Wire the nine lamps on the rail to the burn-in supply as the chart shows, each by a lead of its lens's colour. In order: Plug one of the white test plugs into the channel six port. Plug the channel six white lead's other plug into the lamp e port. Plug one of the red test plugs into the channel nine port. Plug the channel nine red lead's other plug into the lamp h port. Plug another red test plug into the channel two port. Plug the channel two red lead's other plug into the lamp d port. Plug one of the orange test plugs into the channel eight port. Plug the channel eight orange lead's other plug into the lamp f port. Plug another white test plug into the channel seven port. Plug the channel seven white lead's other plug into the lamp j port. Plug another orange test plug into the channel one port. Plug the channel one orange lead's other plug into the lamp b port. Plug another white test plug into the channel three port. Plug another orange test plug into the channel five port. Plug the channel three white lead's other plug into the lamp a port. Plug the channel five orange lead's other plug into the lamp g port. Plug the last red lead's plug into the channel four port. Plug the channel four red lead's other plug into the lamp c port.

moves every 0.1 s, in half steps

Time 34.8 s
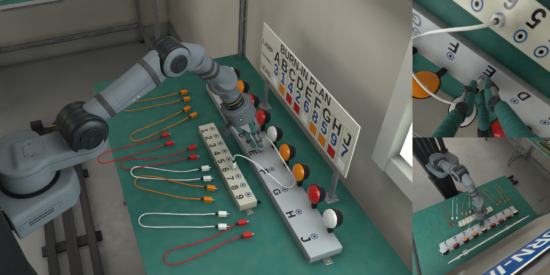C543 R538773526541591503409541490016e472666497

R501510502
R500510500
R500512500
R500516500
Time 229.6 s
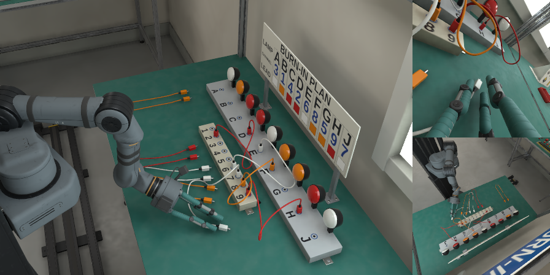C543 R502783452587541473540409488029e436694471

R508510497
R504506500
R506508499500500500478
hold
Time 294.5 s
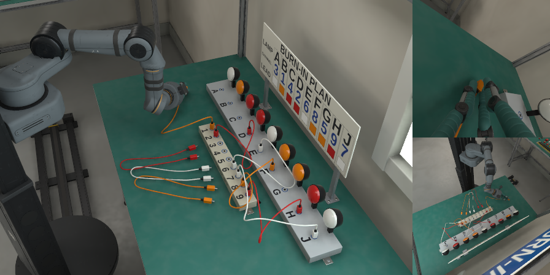C543 R471779618527544586508410544016e444688554

R522426498463458471500
R532432494457450465500
R537442491456450464500
R544450487455450462500
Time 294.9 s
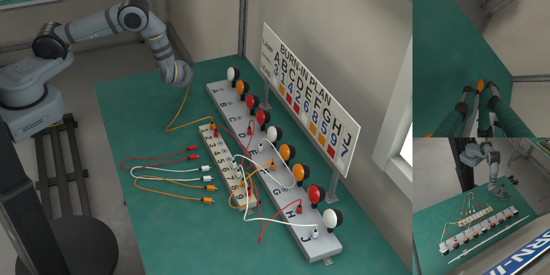C543 R476765617512564576469430564016e441665559

R548456487455450462500
R554464485458452463500
R558470483457452461500
R558478480457452461500
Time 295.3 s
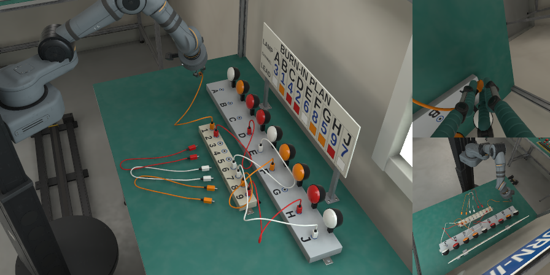C543 R487757613508584554430466562016e439655565

R557486479455452462500
R558496476455450462500
R556506472454450460500
R554518469454452460500
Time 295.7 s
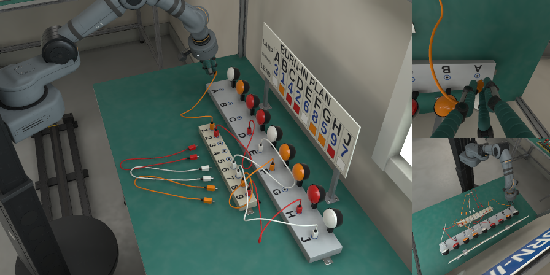C543 R500755607518594529407507535016e439654571

R550528467455452462500
R547544459456454464500
R543556455460460466500
R533562454474474476500
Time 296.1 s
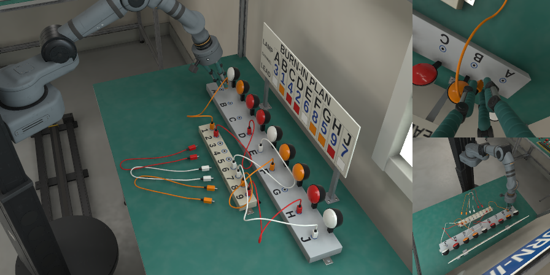C543 R511764599537592508407538496016e440660576

R519556462489488490500
R509536476
hold
hold
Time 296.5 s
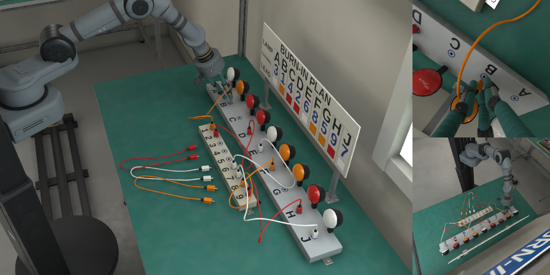C543 R514771593541591506410541489016e442665575

hold
hold
hold
hold
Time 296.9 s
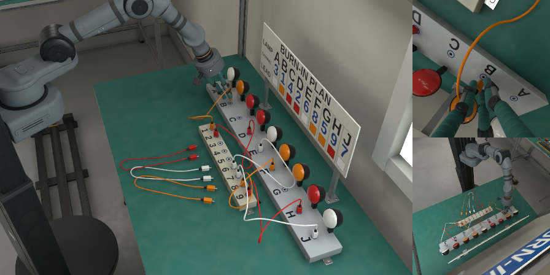C543 R514771593541591506409541489016e442665575

R498506501
R497510502
R497510502
R498508501
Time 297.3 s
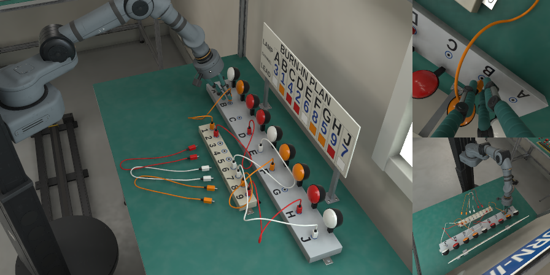C543 R513773594541591506409541489016e442666575

R500508500
R502508499
R499510498
R499514498
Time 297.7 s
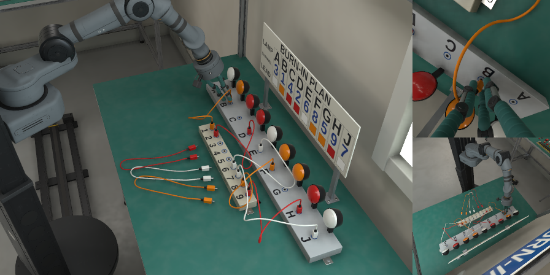C543 R514774593541591506410541489017e442667575

R497516502
R498518501
R498522501
R498524501
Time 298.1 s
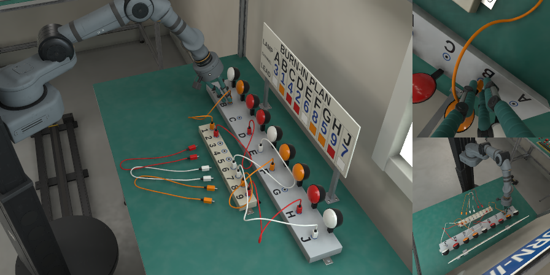C543 R514775594542591506410542489016e442669576

hold
hold
hold
R497514502499500503500
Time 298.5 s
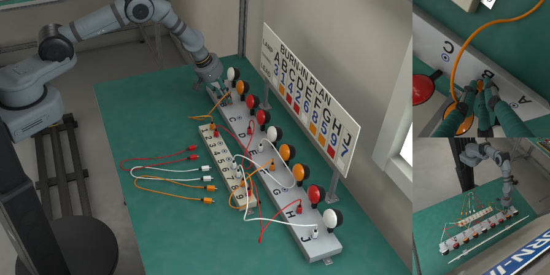C543 R514776594542591506410542489016e443669576

hold
hold
hold
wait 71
R497508502
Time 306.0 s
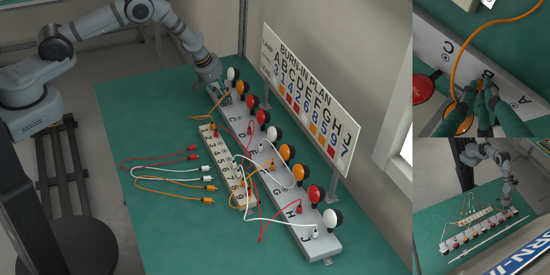C543 R514776594542591506410543489016e442669576

R497502502499500503513
hold
hold
hold
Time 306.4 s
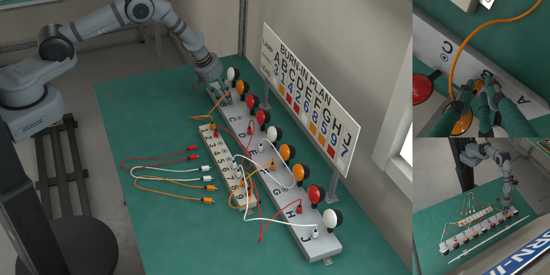C543 R513776594541591506410542489029e442669576

hold
hold
R499496498
R489472497
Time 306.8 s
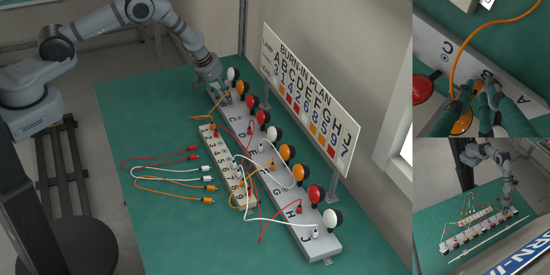C543 R513776594541591506410541489030e442669576

R479442497
R464410494
R452392487501502502500
R447386483510516505500
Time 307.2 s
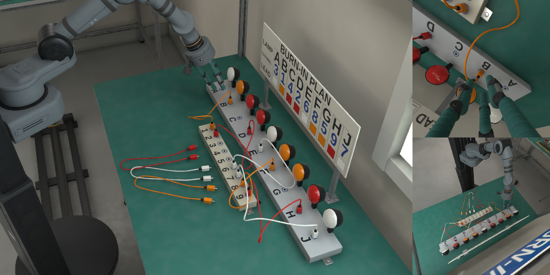C543 R504755592541591507410542491030e434652574

R447396479519532512500
R449412475528550515500e446434466
R454432472537560517500e452450464
R454448465540564515500
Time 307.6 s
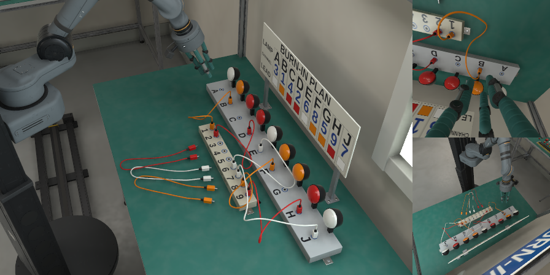C543 R494738586537592513411530535029e422637567

R455460455542566514500
R456480445540566511500
R461492442538562507500
R466504448532552506500
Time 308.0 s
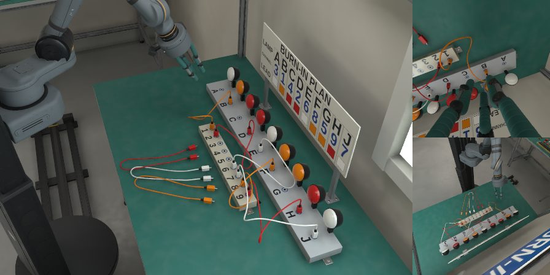C543 R484733575540589522437509577029e412629558

R473512453529546505500
R477520455530544503500
R476524454529544501500
R477528451532546499500
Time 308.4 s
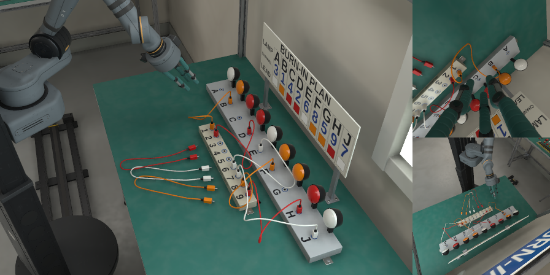C543 R479738566547584528466488593030e408630553

R477532448537550498500
R479540443543554497500
R481546439546556495500
R483550435548558494500
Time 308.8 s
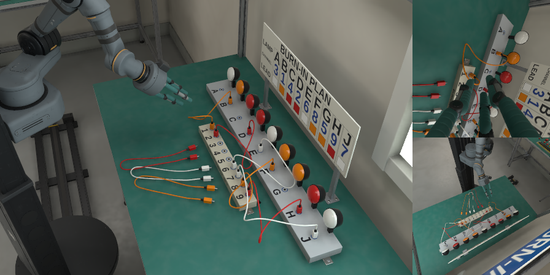C543 R475746554562571532503457590030e407639542

R484550437550556493500
R486556440552556493500
R490556443555554494500
R494560445557552493500
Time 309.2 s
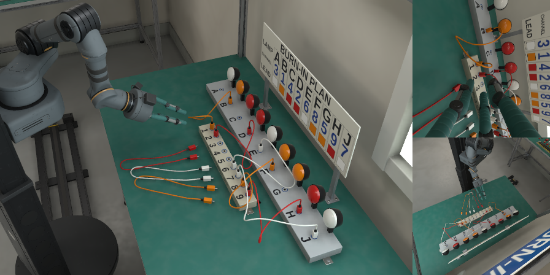C543 R472757542577557529530428563029e410656525

R499564446557548493500
R506574445556544496500
R512580443550538497500
R517576452531524500500
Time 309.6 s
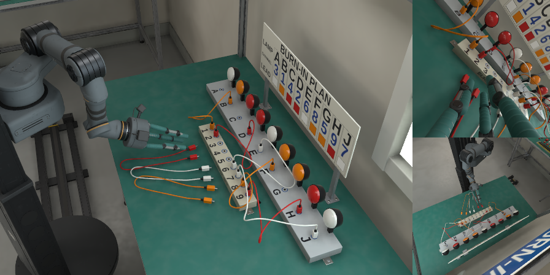C543 R474775528588542521540409513029e412682510

R518562465513512502500
R513534483503504501500
R504510495
hold
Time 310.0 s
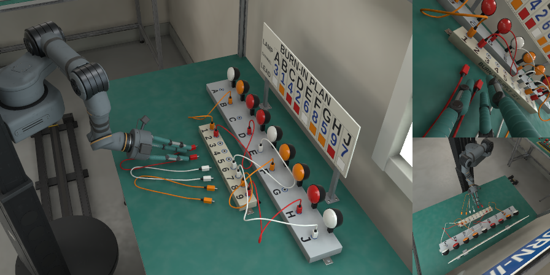C543 R476781525589541520540409509030e413692506

hold
hold
hold
hold
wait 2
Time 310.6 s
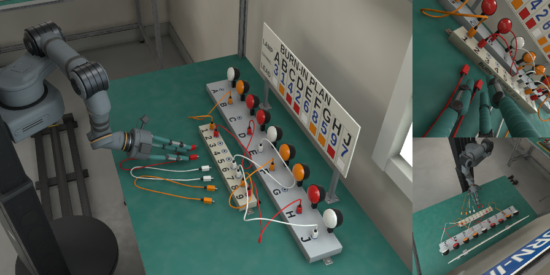C543 R476781525589542520541409510029e413691507

R510504501
R519508500500502500500
R518512498
R512514500
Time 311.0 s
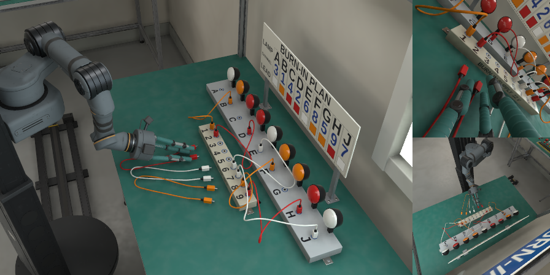C543 R479782525589542519541409509029e415693508

R507510500
R507508500500500500478
R506506501
hold
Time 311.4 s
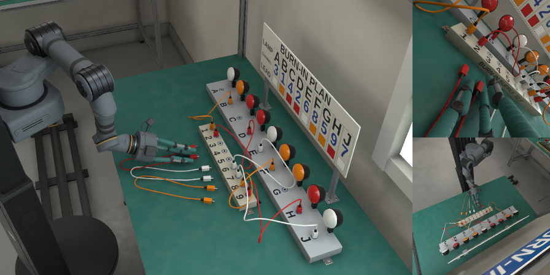C543 R480784525589542520541409509025e416695508

R503504498
hold
hold
hold
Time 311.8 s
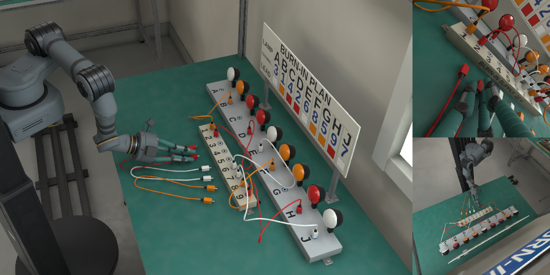C543 R480784525589542519541409509016e417695508

hold
hold
hold
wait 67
R497488495500502500500
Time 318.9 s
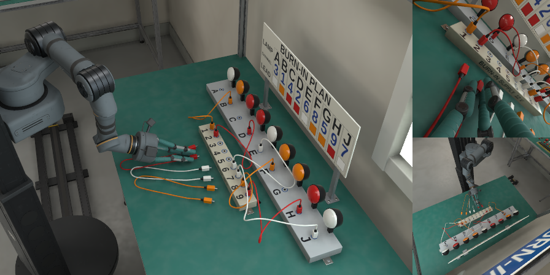C543 R480784525589542519541409509016e416695508

R493474488
R485468472500506500500
R479470454502512499500
R473482446501514497500
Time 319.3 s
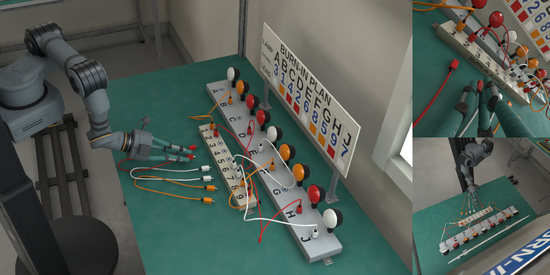C543 R476778518590542513541409506016e413689505

R471496442499512498500
R472510444500512500500e475512452
R476520449500512500500e486520455
R484520467500508500500e489520467
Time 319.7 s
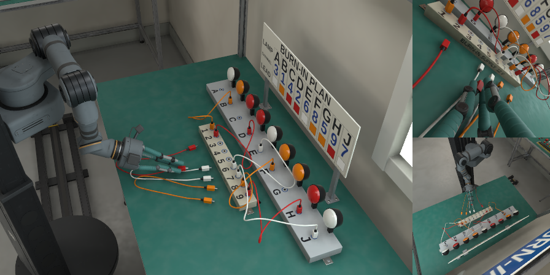C543 R471781506591541505541409503016e407691497

R493512485500504500500
R497510495
R498512497e502514487
R498512497
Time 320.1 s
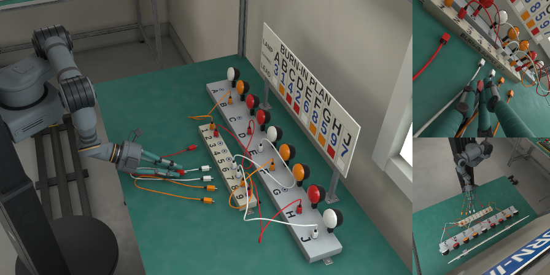C543 R470783505591541504541409502016e407694494

R500510496
R500506500
hold
hold
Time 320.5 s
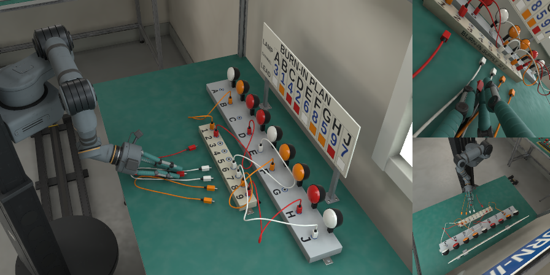C543 R470784505591541504541409502016e407696493

hold
hold
R500500500500500500510
R500500500500500500506
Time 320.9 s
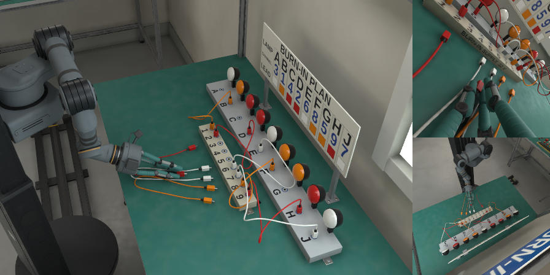C543 R470784505591541504541409502020e407696493

hold
hold
R500498500
R504486502
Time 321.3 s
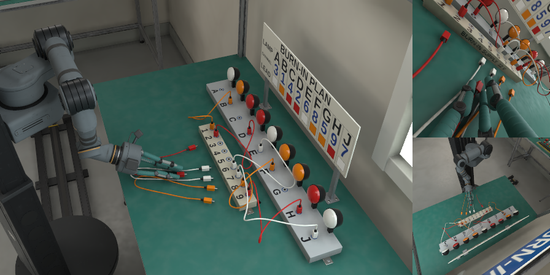C543 R470783505591541504541409502022e407695493

R510474505500498500507
R527470514500492500500
R546474521500486500500
R557490523500484500500
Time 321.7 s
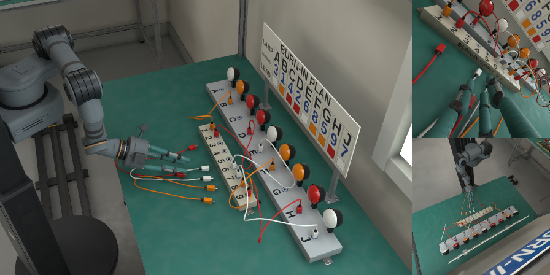C543 R477778508590541511541409505029e411689495

R559504522500484500500
R548512517500488500500
R535514511500494500500
R518510506
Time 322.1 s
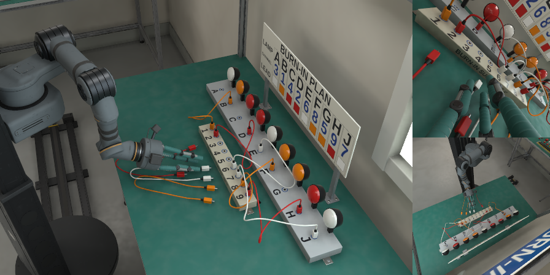C543 R487780511589541518541409508029e420691498

R504502502500500500500
hold
hold
hold
hold
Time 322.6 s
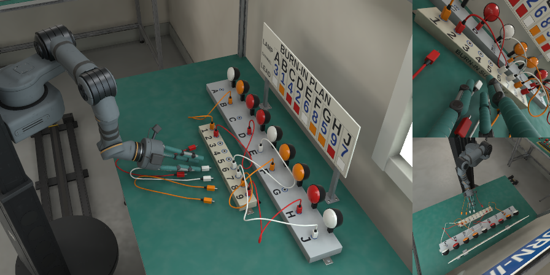C543 R487780512589541517541409508029e420691499

R510506501500508500500
R518514498500514500500
R517516501500512500500
R510514501500510500500
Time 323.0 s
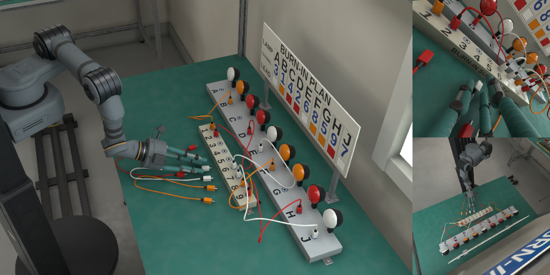C543 R490783511590541511541409505029e423693502

R507510500
R507508500500502500478
R504506500
R502504499
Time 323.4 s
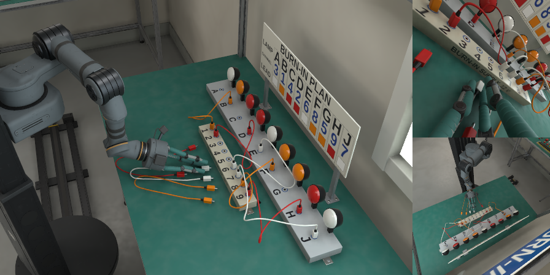C543 R491784512591541509541409504018e424695504

hold
hold
hold
hold
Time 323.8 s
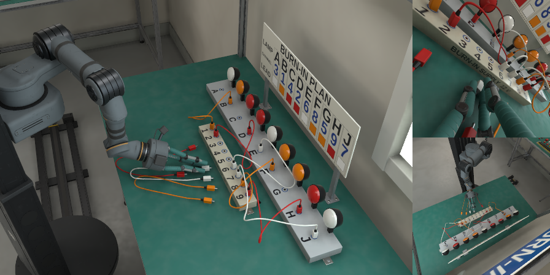C543 R491784512591541509541409504016e424695504

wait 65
R500498500497498499500
R496480500490490499500
R489460502480480498500
R489458505465466496500
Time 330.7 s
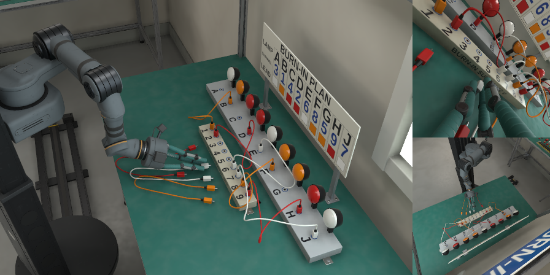C543 R490780512590542512540409514016e422691503

R494464509452452495500
R497470511447444495500
R498472513445444494500
R500472514445444494500
